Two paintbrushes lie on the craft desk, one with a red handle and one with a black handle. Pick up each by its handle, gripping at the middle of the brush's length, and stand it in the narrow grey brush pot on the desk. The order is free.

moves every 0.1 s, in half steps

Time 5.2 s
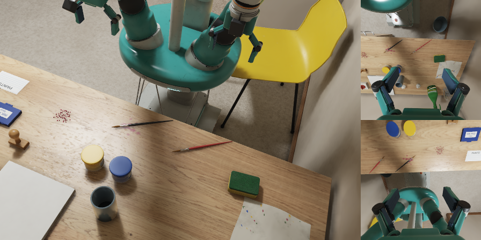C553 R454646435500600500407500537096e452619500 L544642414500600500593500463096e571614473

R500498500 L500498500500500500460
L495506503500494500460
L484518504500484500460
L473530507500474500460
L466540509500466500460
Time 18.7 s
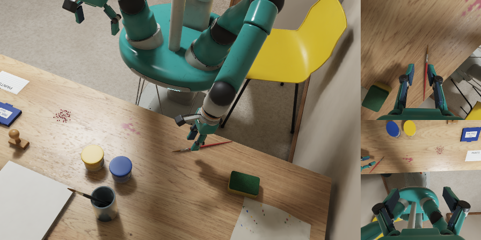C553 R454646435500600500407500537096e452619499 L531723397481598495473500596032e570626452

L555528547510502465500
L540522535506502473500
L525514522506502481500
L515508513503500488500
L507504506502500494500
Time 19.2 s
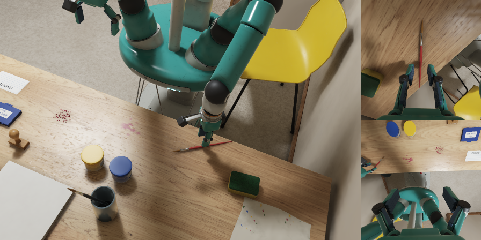C553 R454646435500600500407500537096e452619500 L539728404499600500474500596032e569626453

hold
hold
hold
L504516501
L504534501
L503542503501500498500
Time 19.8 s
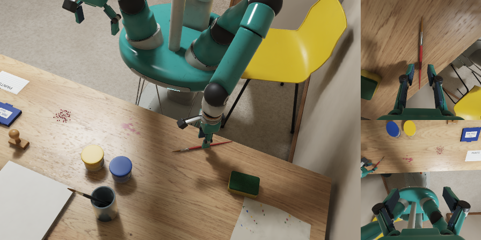C553 R454646435500600500407500537096e452619500 L539732404499600500474500597032e569627451

L503540503
L501530502
L502520501
L502508501
hold
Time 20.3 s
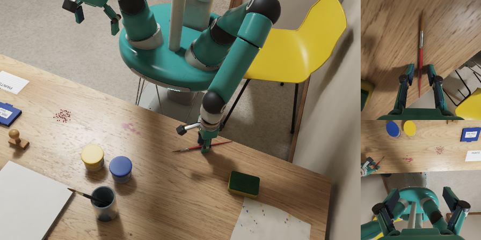C553 R454646435500600500407500537096e452619500 L539739404500600500474500597031e568630447

hold
L499500502500500500490
L499500502500500500490
L499500502500500500490
L500500500500500500470
L502502501
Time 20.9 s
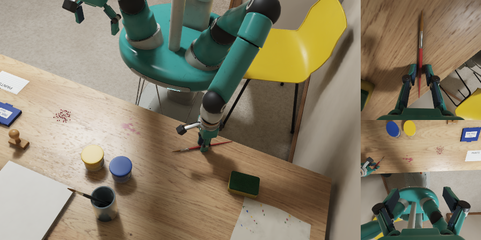C553 R454646435500600500407500537096e452619500 L539739404500600500474500597022e568630447

hold
hold
hold
hold
hold
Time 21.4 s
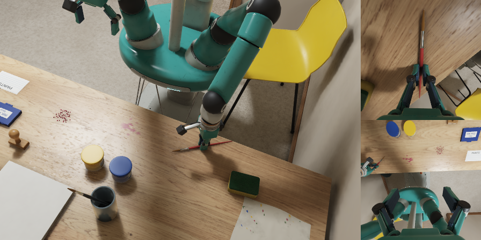C553 R454646435500600500407500537096e452619500 L539739404500600500474500597007e568630447

hold
hold
L498476499499498504500
L493448496497498510500
L479420486494496521500
L466406475491494531500
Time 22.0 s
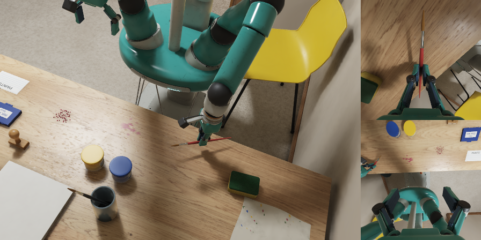C553 R454646435500600500407500537096e452620499 L536727402489599496472500596007e570626452

L450406463489494536500
L440412455489494538500
L430422448489494536500
L425430443488494534500
L420438439489494532500
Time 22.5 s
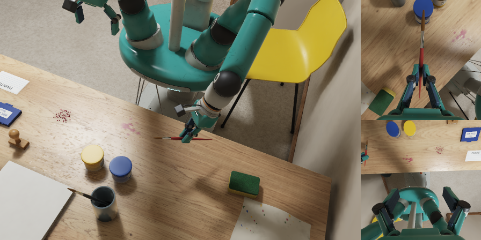C553 R454646435500600500407500537096e452619500 L519707389459590485466500594007e571623456

L418442437489494532500
L417448436487494532500
L415454434487494532500
L413458433487494532500
L411462432487494532500
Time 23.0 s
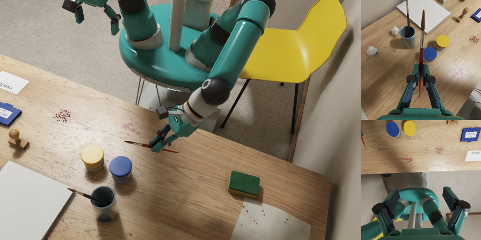C553 R454646435500600500407500537096e452619500 L496694371437574474461500592007e564628449

L411464432487494532500
L411468432485494531500
L412472431485494531500
L410476430484494533500
L412478431482492534500
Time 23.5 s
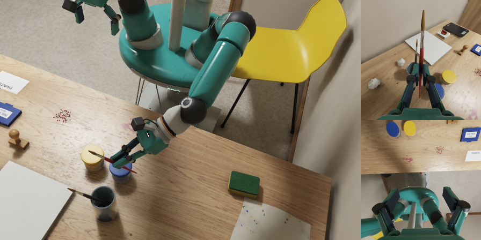C553 R454646435500600500407500537096e452619500 L472687353421549463457500590007e552639438

L417482436482492534500
L434488447485492531500
L453492461487494523500
L471494477491496516500
L486498490495498509500
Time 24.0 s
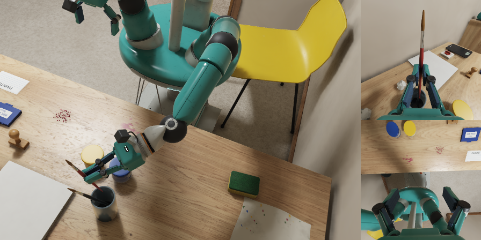C553 R454646435500600500407500537096e452619500 L459684342415527455453500588007e542653431

L495498496
hold
hold
hold
L508522502
L513546504
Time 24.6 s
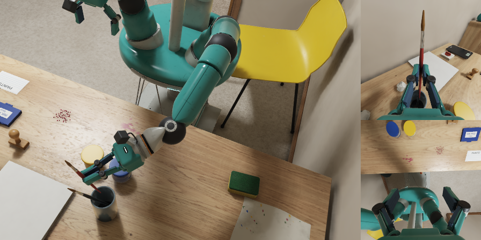C553 R454646435500600500407500537096e452619500 L459686342415527454453500588007e541654430

L517570505
L519580508
L517582507
L514572508
L510554507
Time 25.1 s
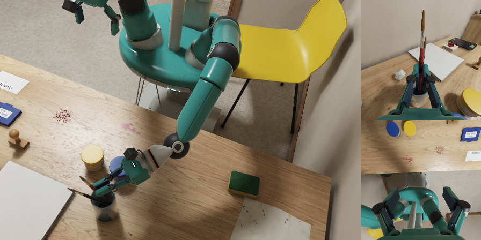C553 R454646435500600500407500537096e452619500 L463707343415527454453500588007e544660427

L507538506
L505522504
L503514503
hold
hold
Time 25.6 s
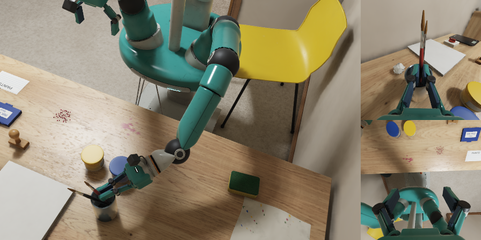C553 R454646435500600500407500537096e452619500 L464713344415527454453500588007e544663426

hold
hold
L500496500499500502512
hold
hold
hold
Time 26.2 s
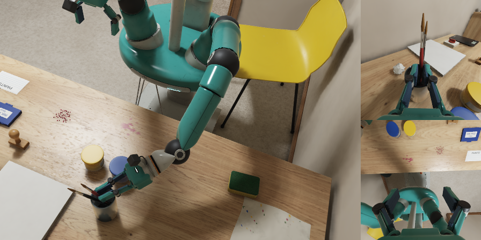C553 R454646435500600500407500537096e452619500 L464713344415526454453500588019e544663426

hold
hold
L503496503
L514488510
L527476516
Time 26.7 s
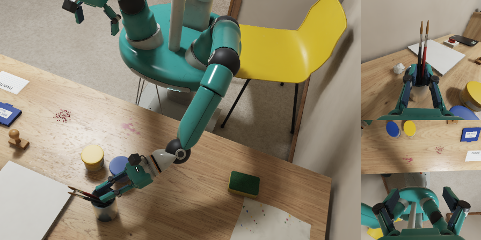C553 R454646435500600500407500537096e452619500 L465713344415526454453500588019e545662426

L543460523
L554448530500500500540
L558440531
L554442530
L543454525501502498500
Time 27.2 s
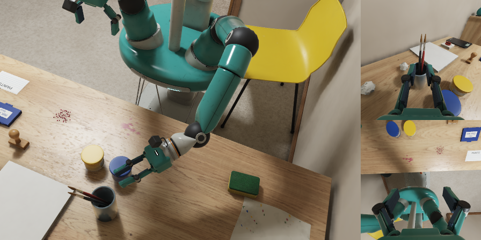C553 R454646435500600500407500537096e452619499 L478700351415526454452500588030e556647432

L528470517
L514484508
hold
hold
hold
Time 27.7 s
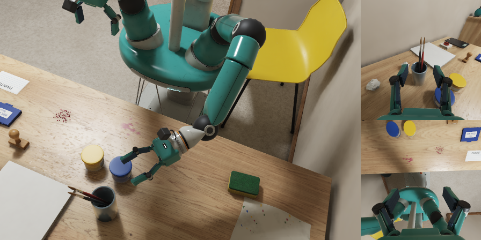C553 R454646435500600500407500537096e452619500 L482696353415527454453500588059e559643435

hold
hold
hold
hold
hold
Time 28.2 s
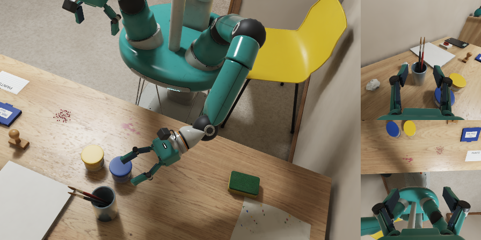C553 R454646435500600500407500537096e452619500 L482696354415527455453500588059e559643435

done
